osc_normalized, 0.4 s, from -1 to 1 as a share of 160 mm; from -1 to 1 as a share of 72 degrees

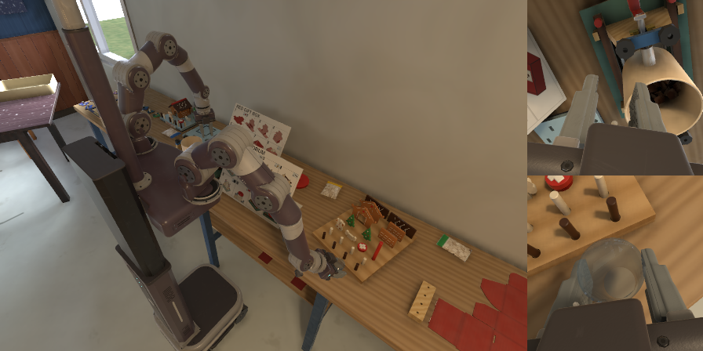R 298 -611 79, 65 -36 -67, -49 -87 -1, 49. L 410 231 259, -1 0 -100, -88 48 0, 33. Base. Camera -285 -752 993, 57 50 -65, 66 -75 0

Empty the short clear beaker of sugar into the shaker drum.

[-0.004, -0.002, -0.225, 0.000, 0.000, 0.000, 0.05, 0.001, 0.002, -0.001, 0.000, 0.000, 0.000, 0.30, 0.000, 0.000, 0.000]
